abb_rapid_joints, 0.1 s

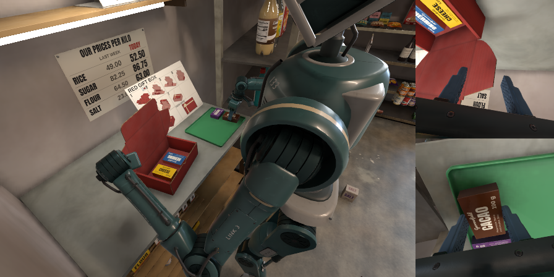R joints -3 51 -8 108 45 -81 20, 393 -385 33, 21 -1 -98, 0 100 -1, 54. L joints 19 30 1 110 52 -84 -19, 525 263 202, 58 -40 -71, 57 82 0, 56. Torso joints 478. Base. Camera 51 514 698, 37 -65 -66, -89 -46 -5
T_ROB_R: MoveAbsJ [-2.8,51.2,-8.4,108.4,45.1,-81.0,19.8], vmax, fine, tool0;
T_ROB_R: g_MoveTo 54.1;
T_ROB_L: MoveAbsJ [18.7,29.7,1.3,110.0,51.9,-84.2,-19.0], vmax, fine, tool0;
T_ROB_L: g_MoveTo 55.7;
Set_torso [478.1];
Set_base [0.0,0.0,0.0];

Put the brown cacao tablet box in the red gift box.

T_ROB_R: MoveAbsJ [-2.9,53.0,-6.5,111.6,47.1,-83.8,21.2], vmax, fine, tool0;
T_ROB_R: g_MoveTo 44.4;
T_ROB_L: MoveAbsJ [18.6,29.7,1.4,110.0,51.9,-84.2,-19.1], vmax, fine, tool0;
